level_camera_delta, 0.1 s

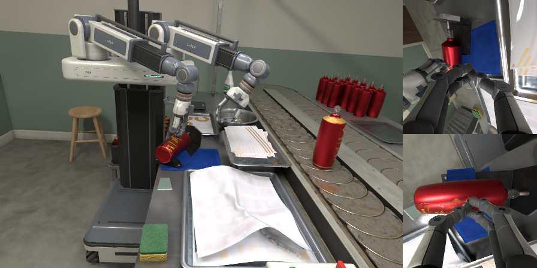R -68 412 987, -12 99 6, 35 -2 94, 0, tips 0 -5 144, 12 6 147, -12 -1 145. L 102 348 1003, -53 85 0, 81 51 -30, 0, tips 0 4 143, 12 -3 146, -12 -3 146. Camera 529, 3 38 92, 100 -7 0

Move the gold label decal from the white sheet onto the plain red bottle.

R500490498500500500501t500509495i500491496m500495497 Lt500500500i500500500m500500500
